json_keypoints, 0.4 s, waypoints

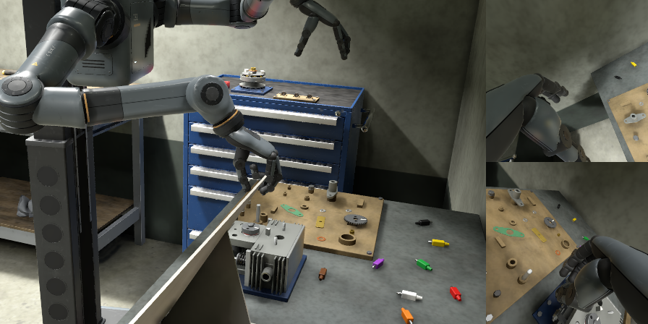R 472 -385 125, -1 0 -100, 99 12 -1, 17, tips 17 30 123, 25 64 125, 6 64 124, -13 40 67. L 606 -12 363, 0 0 -100, -100 0 0, 96, tips 17 13 122, 29 -106 123, 6 -107 125, -18 -107 121. Base. Camera 523 -1417 522, -7 95 -32, 99 9 4
{"right": {"points": [472.3, -385.3, 245.0, 453.1, -387.5, 125.1, 490.1, -383.0, 124.9], "thumb": [16.9, 30.2, 123.1], "index": [25.0, 63.6, 124.7], "middle": [5.6, 64.3, 124.1], "ring": [-13.1, 40.2, 66.5]}, "left": {"points": [605.7, -12.2, 483.2, 547.6, -12.1, 363.2, 663.6, -12.1, 363.2], "thumb": [16.9, 12.6, 122.0], "index": [29.1, -106.0, 123.5], "middle": [5.6, -106.9, 124.6], "ring": [-18.0, -107.0, 121.0]}, "base": [0.0, 0.0, 0.000]}

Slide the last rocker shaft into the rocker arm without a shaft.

{"right": {"points": [477.0, -331.6, 210.1, 458.9, -327.6, 90.1, 495.3, -334.9, 90.1], "thumb": [17.0, 30.0, 123.1], "index": [24.7, 63.7, 124.6], "middle": [5.6, 64.4, 124.1], "ring": [-13.3, 40.1, 66.6]}, "left": {"points": [606.2, -12.3, 483.0, 548.1, -12.3, 363.0, 664.1, -12.3, 362.9]}, "base": [0.0, 0.0, 0.001]}
